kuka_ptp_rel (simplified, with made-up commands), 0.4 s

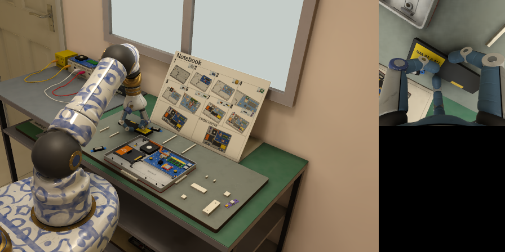R joints -17 62 25 63 -33 66 -44, 585 250 22, 0 -17 -99, 0 99 -17, 31, tips 0 -13 126, 28 4 132, -28 4 132. Torso joints 519. Base. Camera -360 -677 812, 70 50 -50, 61 -79 7

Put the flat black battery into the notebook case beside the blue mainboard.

PTP_REL {A1 2.24, A2 -1.27, A3 1.88, A4 2.45, A5 1.54, A6 -3.59, A7 -0.85}
GRIP(15.8)
SET_thumb({thumb_x 0.0, thumb_y -0.2, thumb_z 1.1})
